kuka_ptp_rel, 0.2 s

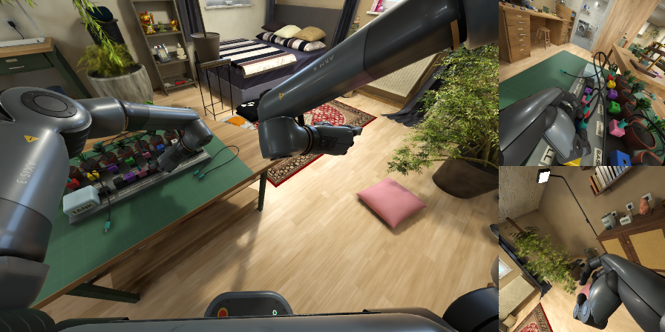R joints 141 45 -134 117 -97 101 38, 501 -245 264, 83 -43 -35, -47 -88 -1, 5, tips 17 31 107, 25 62 109, 6 44 75, -13 40 66. L joints 95 43 -117 66 -97 99 36, 597 337 59, 46 66 -59, 88 -43 21, 8, tips 17 -29 108, 25 -63 109, 6 -44 75, -13 -40 66. Torso joints 511. Base. Head -1 47. Camera 130 -2 525, 68 -2 -74, -3 -100 0

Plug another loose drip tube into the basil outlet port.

R: GRIP(5.4)
L: PTP_REL {A1 0.47, A2 1.40, A3 0.58, A4 1.18, A5 0.13, A6 -1.11, A7 1.87}
L: GRIP(7.1)
